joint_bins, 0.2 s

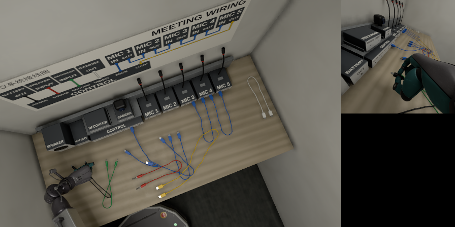R joints -14 77 125 -43 -76 125, 699 21 103, 35 -3 -94, -7 -100 1, 0, tips 17 40 104, 20 59 103, 7 32 72, -8 28 68, -16 29 61. Torso joints 699. Base. Camera 546 -397 1404, 17 -7 -98, -42 -91 0

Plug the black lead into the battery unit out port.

130 118 147 121 145 140 1 128 128 128 128 128 128 128 128 128 128 128 128 128 128 128 128 128 128 128
